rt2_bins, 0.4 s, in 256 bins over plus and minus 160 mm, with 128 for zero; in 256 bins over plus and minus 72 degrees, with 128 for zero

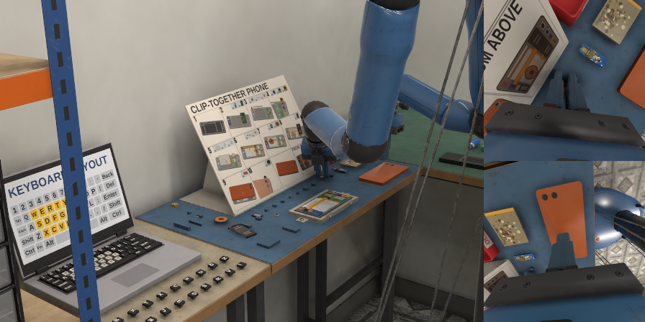R 333 -264 60, 0 0 -100, -100 1 0, 0. L 461 -147 18, 18 -44 -88, -93 -38 0, 11. Base. Camera -528 1428 706, 60 -73 -33, -78 -62 -3

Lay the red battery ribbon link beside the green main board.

0 128 128 128 128 128 128 255 128 128 134 128 128 128 233 128 128 128
